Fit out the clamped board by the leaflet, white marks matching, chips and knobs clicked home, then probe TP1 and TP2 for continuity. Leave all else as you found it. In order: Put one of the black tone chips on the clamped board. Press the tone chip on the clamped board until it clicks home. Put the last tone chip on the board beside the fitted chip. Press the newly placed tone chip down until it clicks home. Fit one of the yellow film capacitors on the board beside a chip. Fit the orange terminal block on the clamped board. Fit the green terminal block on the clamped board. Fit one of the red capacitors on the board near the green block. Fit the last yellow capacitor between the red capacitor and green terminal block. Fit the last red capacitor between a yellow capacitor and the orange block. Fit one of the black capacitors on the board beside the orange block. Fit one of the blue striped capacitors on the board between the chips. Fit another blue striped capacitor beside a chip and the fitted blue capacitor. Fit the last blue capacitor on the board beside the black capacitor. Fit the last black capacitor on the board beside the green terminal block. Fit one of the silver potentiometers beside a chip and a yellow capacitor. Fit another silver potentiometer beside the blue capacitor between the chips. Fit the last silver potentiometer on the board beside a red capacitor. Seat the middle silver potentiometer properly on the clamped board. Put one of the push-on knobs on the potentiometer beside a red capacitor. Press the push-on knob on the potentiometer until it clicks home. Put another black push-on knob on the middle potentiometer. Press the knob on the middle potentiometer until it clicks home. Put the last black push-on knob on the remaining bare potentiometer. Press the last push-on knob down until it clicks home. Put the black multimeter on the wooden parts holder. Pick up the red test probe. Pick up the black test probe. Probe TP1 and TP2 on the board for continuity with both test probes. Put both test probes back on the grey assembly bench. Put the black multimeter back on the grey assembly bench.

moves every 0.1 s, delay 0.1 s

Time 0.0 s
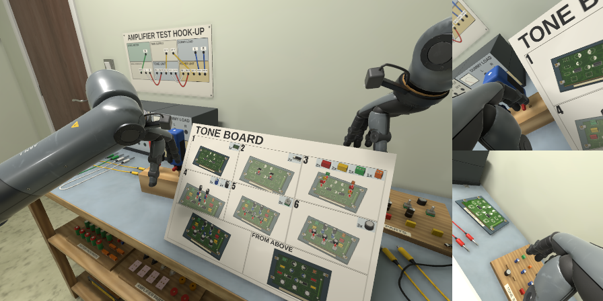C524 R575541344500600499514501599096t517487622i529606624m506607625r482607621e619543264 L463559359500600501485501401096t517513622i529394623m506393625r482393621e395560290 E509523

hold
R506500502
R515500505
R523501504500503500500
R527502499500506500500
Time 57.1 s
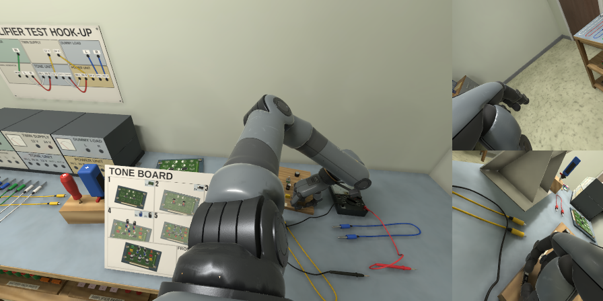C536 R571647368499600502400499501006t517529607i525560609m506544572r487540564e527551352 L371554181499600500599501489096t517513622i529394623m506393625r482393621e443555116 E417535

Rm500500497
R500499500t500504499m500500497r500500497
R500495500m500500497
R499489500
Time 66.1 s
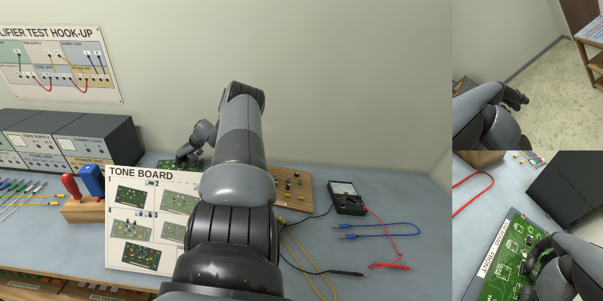C536 R458644421508599507401506516011t517527607i526564608m506544575r487540566e510543354 L371554181499600501599501489096t517513622i529394623m506393625r482393621e442555117 E417535

R501485500
R500480500i500502500
R500481499i500497497
R500487499i500496496
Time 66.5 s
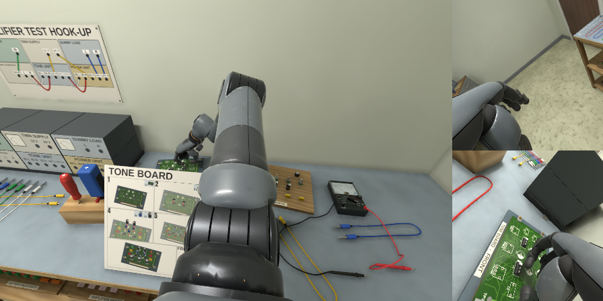C536 R458638420509599507402508516014t517527607i526570613m506544575r487540566e510537352 L371554181499600500599501489096t517513622i529394623m506393625r482393621e443554116 E417535

hold
hold
R500501500
hold
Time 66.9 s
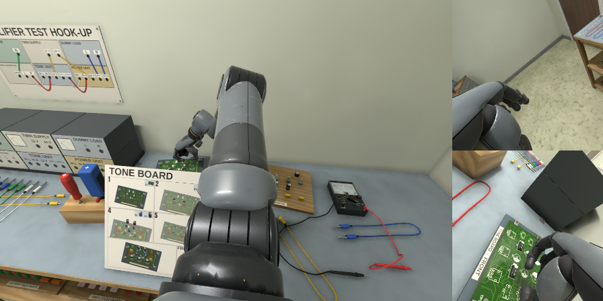C536 R458635420509599507402508516012t517527607i526566609m506544575r487540566e510535352 L371554181499600500599501489096t517513622i529394623m506393625r482393621e443555116 E417535

hold
hold
hold
Rt500498503i500504506
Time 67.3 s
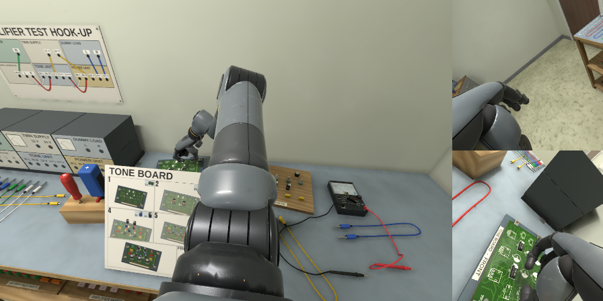C536 R458635420509599507402508516012t517527607i526566609m506544575r487540566e510535352 L371554181499600500599501489096t517513622i529394623m506393625r482393621e443555116 E417535

Rt499487512i501516514
Rt500475516i503530515
Rt500467511i502530508
Rt501473503i502523500
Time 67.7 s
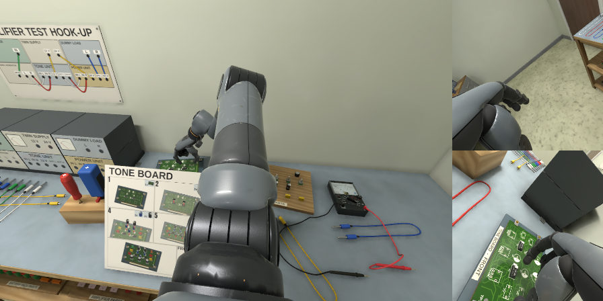C536 R458635420509599507402508516041t516510622i527589625m506544575r487540566e510535351 L371554181499600500599501489096t517513622i529394623m506393625r482393621e443555116 E417535

hold
Rt500493499
Rt500497499i500501500
hold
Rt500499500
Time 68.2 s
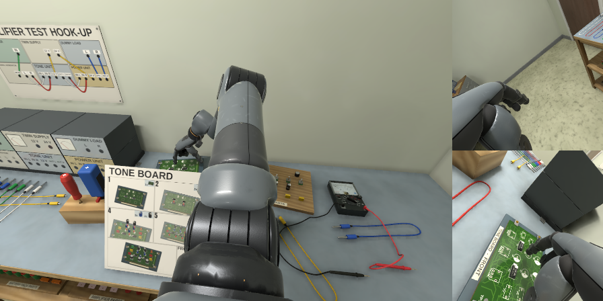C536 R458635420509599507402508516071t517488622i529606623m506544575r487540566e510535351 L371554181499600500599501489096t517513622i529394623m506393625r482393621e443555116 E417535

hold
hold
hold
R510497496499497500500t500503501i499493501
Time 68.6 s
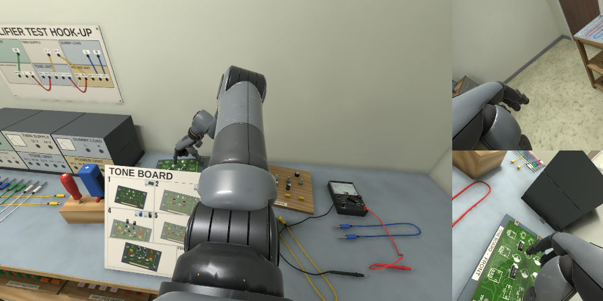C536 R458635420509599507402508516072t517487622i529605624m506544575r487540566e510535352 L371554181499600500599501489096t517513622i529394623m506393625r482393621e443555116 E417535

R522494492499494501500t500508502i499487501
R533492487499492501500t500511502i499485501
R540491484499490501500t500511501i499487500
R546491482498488502500t500512500i499487500
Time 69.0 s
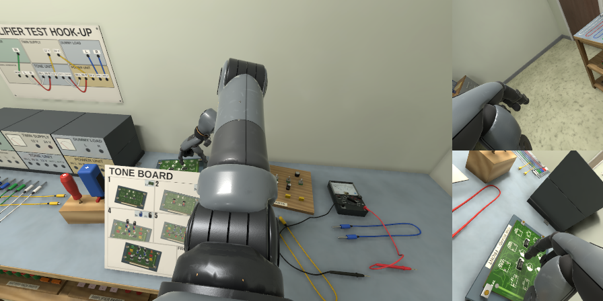C536 R466633417508599507401507508058t517494624i528593625m506544575r487540566e510529349 L371554181499600500599501489096t517513622i529394623m506393625r482393621e443555116 E417535

R548492481498487502500t500510500i499488500
R549492481498486501500t500511500i499488500
R548493481498486501500t500511500i499488500
R549494481497487501500t500510500i499488500
